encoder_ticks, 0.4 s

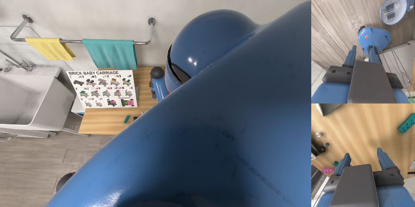R joints 36 -11 128 1 -113 -59, 311 -381 111, 6 -3 -100, 39 -92 5, 82. L joints 6 -26 135 0 -109 -6, 265 234 91, 0 0 -100, 0 -100 0, 40. Torso joints 831. Base. Head -53 66. Camera 65 -48 825, 24 -33 -91, -80 -60 0
2459,1926,3499,2056,764,1378,82,2112,1750,3588,2048,806,1985,40,831,0,0,2048,1441,2798

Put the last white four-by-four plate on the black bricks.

2633,2074,3328,2049,760,1237,82,2112,1750,3588,2048,806,1985,40,831,0,0,2048,1442,2798
